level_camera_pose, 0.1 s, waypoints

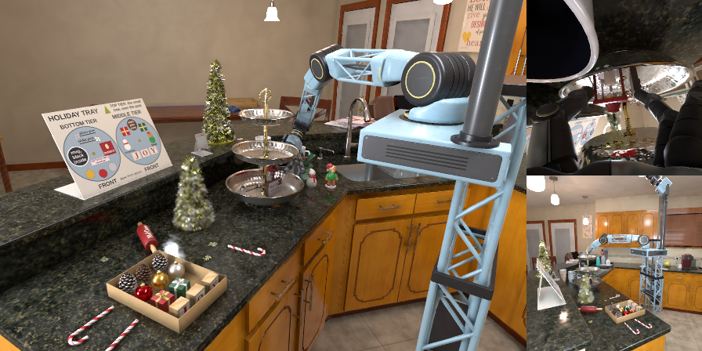R 84 559 1604, -46 68 -57, 67 -16 -73, 70, tips 0 -48 176, 30 125 157, 0 46 178, -30 125 157. Base. Camera 681, 1 35 94, 100 -1 0
R521640651454568443567484427070t500500500i500500500m500500500r500500500 B500500500

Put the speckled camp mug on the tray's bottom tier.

R526635654455567441572488431072m500501500r500499500
